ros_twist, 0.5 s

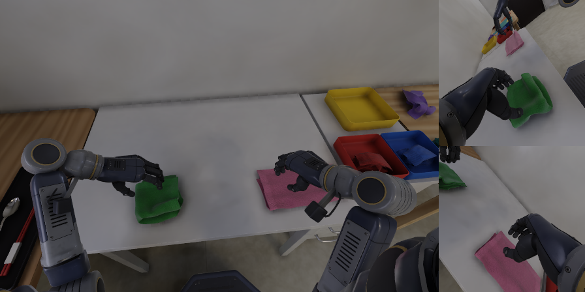R 365 -213 877, 19 9 -98, 89 40 21, 32, tips 15 23 124, 21 70 125, 4 70 125, -13 71 122, -27 73 109. L 388 172 846, 2 -17 -99, -16 97 -17, 64, tips 15 -7 124, 21 -86 125, 4 -86 125, -13 -86 121, -28 -89 109. Base. Head -6 52. Camera 107 -7 1370, 62 -6 -78, -10 -100 0

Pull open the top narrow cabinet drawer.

right_twist: {linear: {x: 0.000, y: 0.000, z: 0.000}, angular: {x: 0.00, y: 0.00, z: 0.00}}
right_gripper: {position: 0.032}
right_thumb: {thumb_x: 0.000, thumb_y: 0.000, thumb_z: 0.000}
right_index: {index_x: 0.000, index_y: 0.000, index_z: 0.000}
right_middle: {middle_x: 0.000, middle_y: 0.000, middle_z: 0.000}
right_ring: {ring_x: 0.000, ring_y: 0.000, ring_z: 0.000}
right_little: {little_x: 0.000, little_y: 0.000, little_z: 0.000}
left_twist: {linear: {x: 0.013, y: -0.029, z: -0.012}, angular: {x: 0.18, y: 0.03, z: -0.04}}
left_gripper: {position: 0.064}
left_thumb: {thumb_x: 0.000, thumb_y: 0.000, thumb_z: 0.000}
left_index: {index_x: 0.000, index_y: 0.000, index_z: 0.000}
left_middle: {middle_x: 0.000, middle_y: 0.000, middle_z: 0.000}
left_ring: {ring_x: 0.000, ring_y: 0.000, ring_z: 0.000}
left_little: {little_x: -0.001, little_y: -0.002, little_z: 0.000}
cmd_vel: {linear: {x: 0.000, y: 0.000}, angular: {z: 0.000}}
head: {pan: 0.00, tilt: 0.00}
